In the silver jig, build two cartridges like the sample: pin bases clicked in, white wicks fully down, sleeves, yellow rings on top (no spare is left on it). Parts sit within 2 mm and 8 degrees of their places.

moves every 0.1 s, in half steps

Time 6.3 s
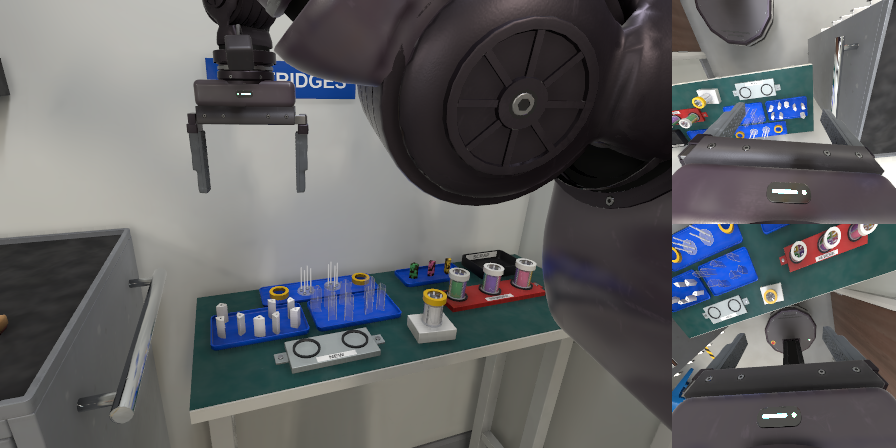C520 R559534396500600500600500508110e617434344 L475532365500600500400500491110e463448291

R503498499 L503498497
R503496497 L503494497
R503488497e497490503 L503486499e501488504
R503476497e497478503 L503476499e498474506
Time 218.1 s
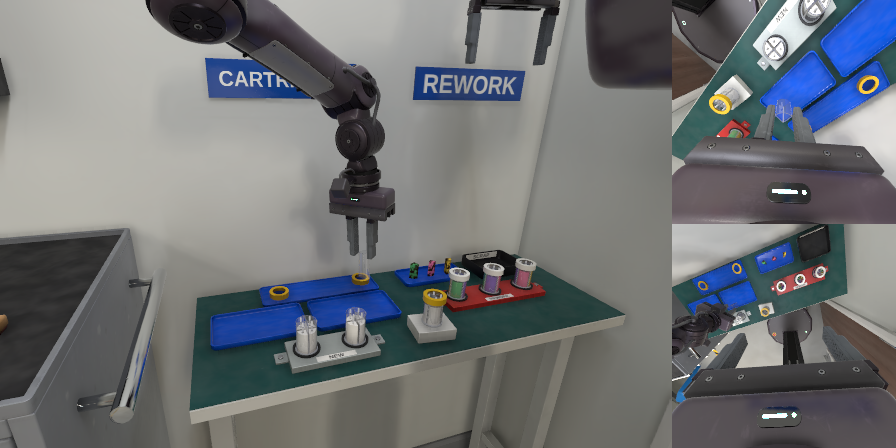C520 R572489421500600500600500508110e630389369 L514574407508600502414505550024e466475356

L471498399504494489500
L474500404502494488500
L479506420501496490500
L485514441502496492500
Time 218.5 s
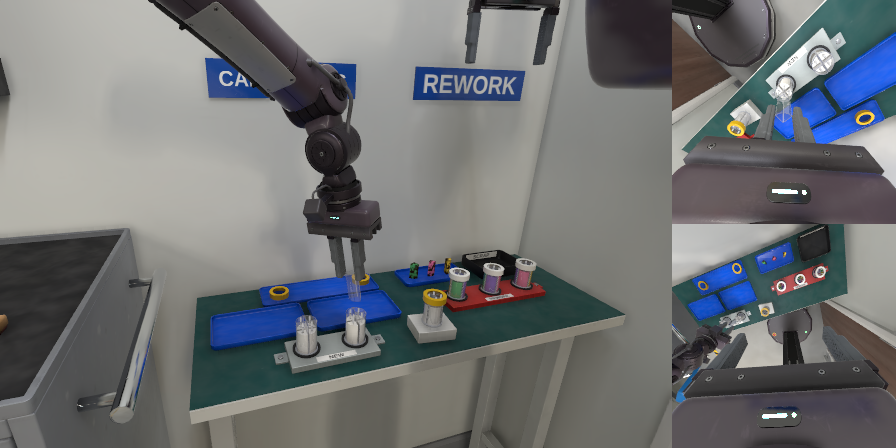C520 R572489421500600500600500508110e630389370 L508575388515599505412511547024e458468336

L492520466501498496500
L497520484
L501512496
hold
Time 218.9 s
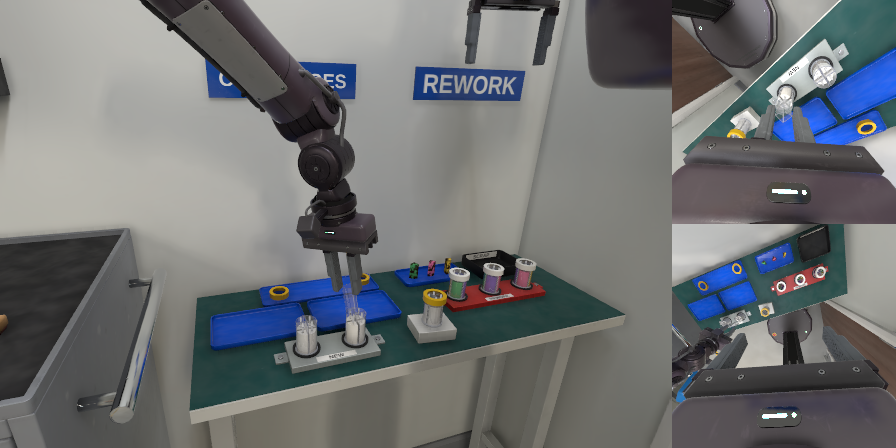C520 R572489422500600500600500508110e630389370 L507579385516598505412512547024e458467333

hold
L501498496
hold
hold
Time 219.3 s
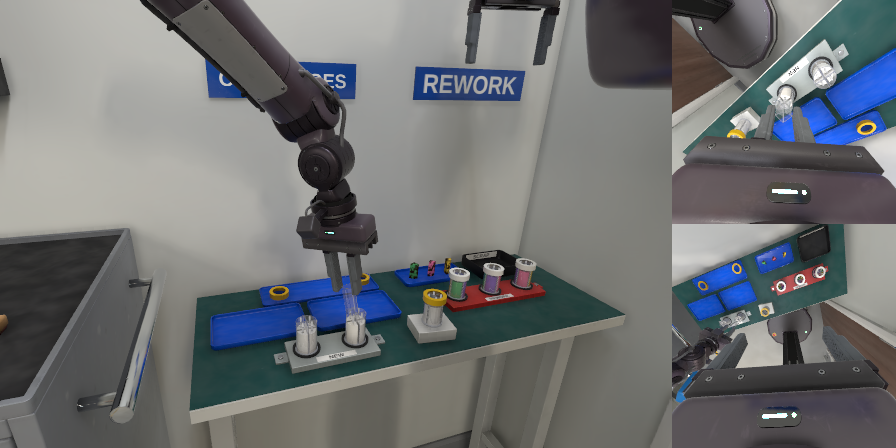C520 R572489421500600500600500508110e630389370 L507579385516599505412512546024e457467333

hold
hold
L503502499
L503508499500502500500
L503510499
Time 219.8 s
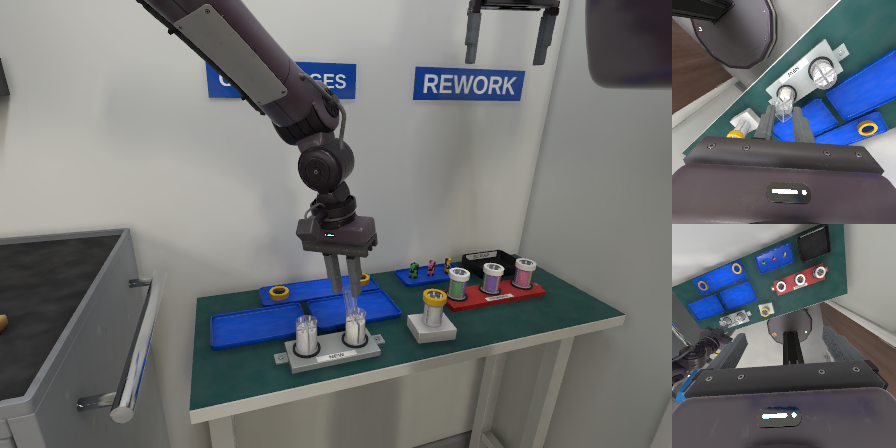C520 R572489422500600500600500508110e630389370 L507580385517599505413512547024e458468334

L503508499
L501508498
L500508500
L502508501
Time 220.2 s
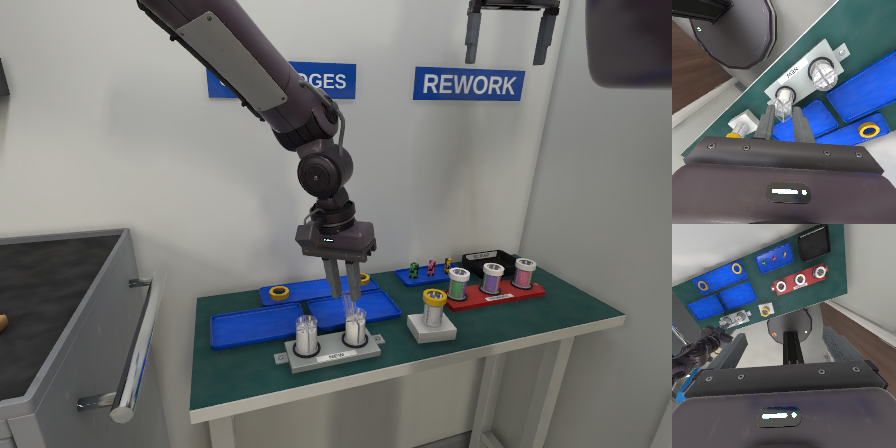C520 R572489421500600500600500508110e630389370 L507582385517599505413512547024e458469334

L502508501
L503508499
L503506499
L501504498
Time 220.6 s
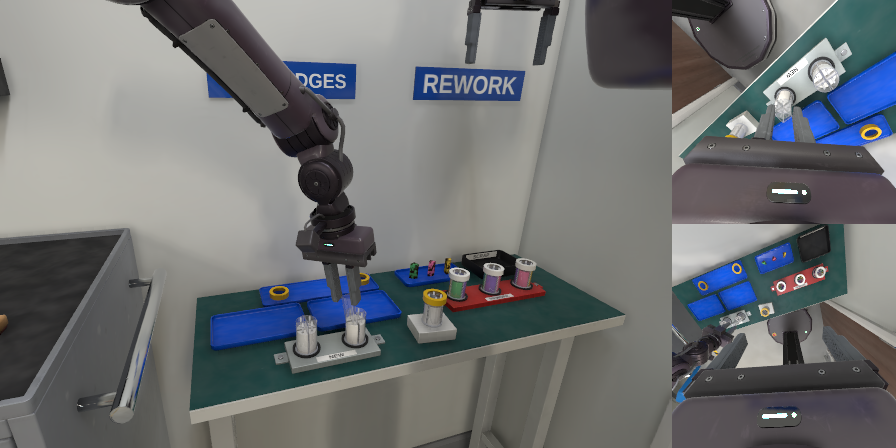C520 R572489422500600500600500508110e630389370 L507584385517599505413512547024e458470335

hold
L505500497
L509498497
hold
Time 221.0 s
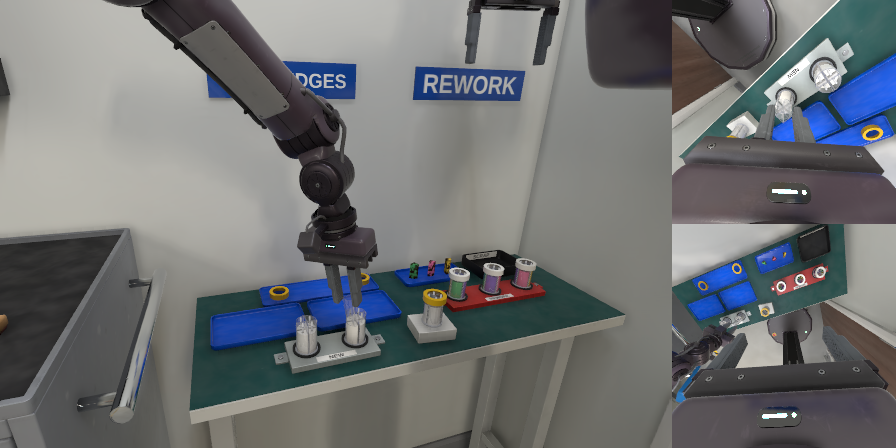C520 R572489421500600500600500508110e630389370 L507585385516599505413512547024e458470336

L504500499
L504504499498500506500e505506518
L504506499497500510500e507508525
L504504499497500510500
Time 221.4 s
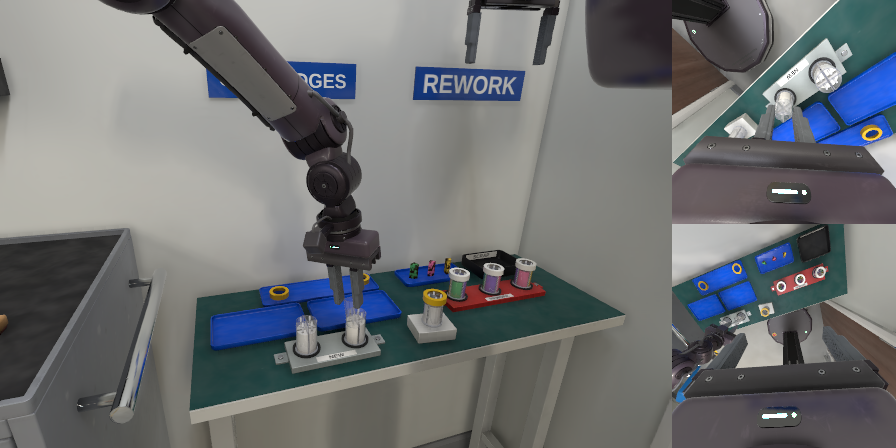C520 R572489422500600500600500508110e630389370 L508586385512599503412509547024e459471338

L504502499497500510500
L504502499497500510500
L504502499500500508500
L504504499500500508500
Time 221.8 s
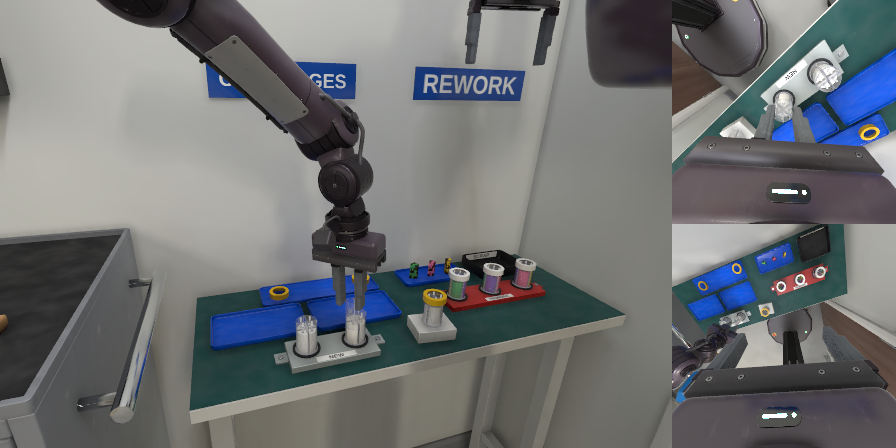C520 R572489422500600500600500508110e630389370 L508587386505600502412504547024e460473342

L504504499498500508500
L504504499498500508500
L504504499498500508500
L504506499499500504500
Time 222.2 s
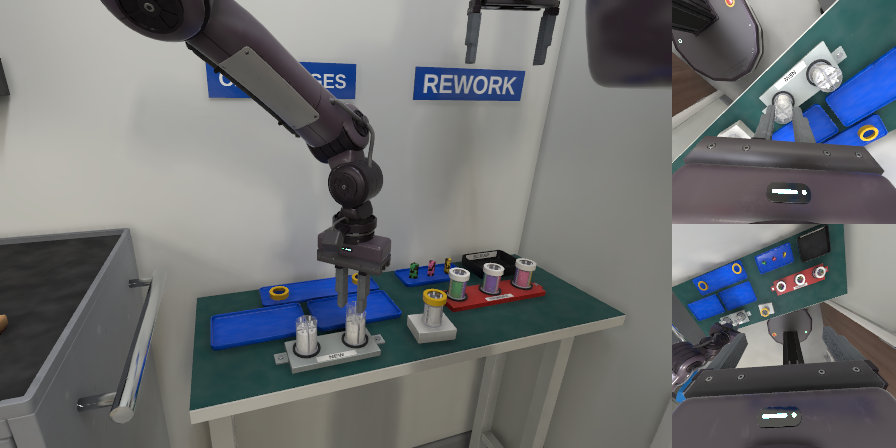C520 R572489422500600500600500508110e630389370 L509588386500600500412500547024e462476345

L503508499502500501500
L501510496503500499500
L501510496503500499500
L503508499504500499500
